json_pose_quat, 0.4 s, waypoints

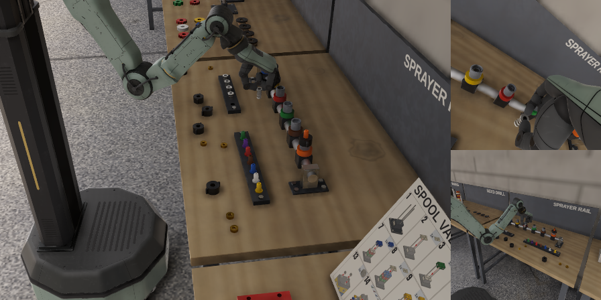R 641 -137 933, -1 0 -100, 100 -6 -1, 4, tips 22 38 129, 24 70 131, 8 53 80, -14 50 72. Base. Camera 501 -1509 1685, 2 82 -58, 100 -3 -1
{"arm": {"position": [0.641, -0.137, 0.933], "rotation": [0.004, -0.729, -0.684, 0.002], "gripper": 0.004, "thumb": [0.022, 0.038, 0.129], "index": [0.024, 0.070, 0.131], "middle": [0.008, 0.053, 0.080], "ring": [-0.014, 0.050, 0.072]}, "base": [0.000, 0.000, 0.000]}

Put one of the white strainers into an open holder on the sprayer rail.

{"arm": {"position": [0.693, -0.222, 0.947], "rotation": [0.001, -0.734, -0.680, -0.002], "gripper": 0.000, "thumb": [0.023, 0.041, 0.128], "index": [0.024, 0.068, 0.130]}}
